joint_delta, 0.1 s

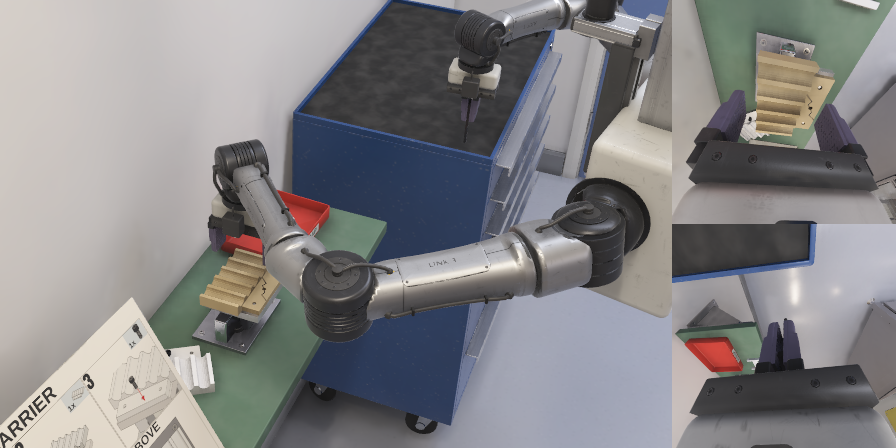R joints 95 48 -87 122 -83 94 -32, 430 -190 214, -1 1 -100, -96 -27 0, 4. L joints 80 51 -77 85 83 -95 -45, 586 352 150, 0 0 -100, -98 -20 0, 86. Torso joints 355. Base. Camera -226 1374 1205, 41 -68 -61, -84 -54 3

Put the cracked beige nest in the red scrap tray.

R500500500500500500500496 L496499499500498504501500 B500500500
